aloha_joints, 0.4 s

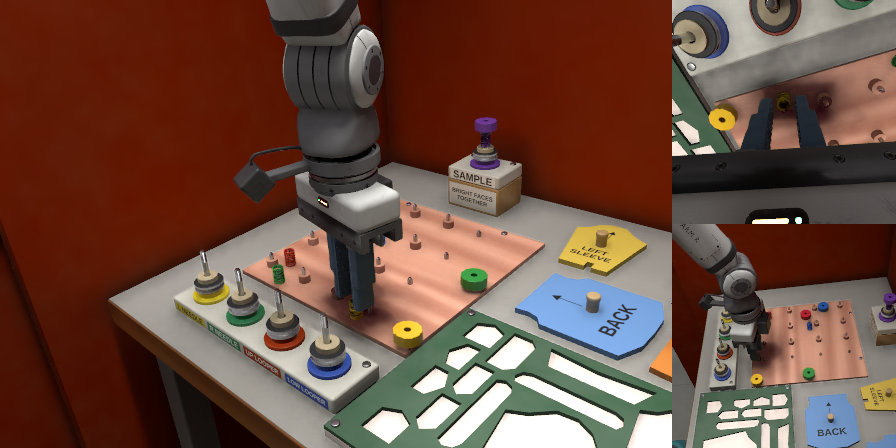R joints 14 38 118 0 23 30, 507 -112 32, 0 0 -100, 69 72 0, 22. Torso joints 526. Base. Camera 7 -243 368, 86 25 -45, 23 -97 -9
[0.244, 0.671, 2.060, -0.002, 0.409, 0.520, 0.20, 0.526, 0.000, 0.000, 0.000]

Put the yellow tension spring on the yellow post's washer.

[0.244, 0.691, 2.060, -0.002, 0.388, 0.529, 0.20, 0.526, 0.000, 0.000, 0.001]
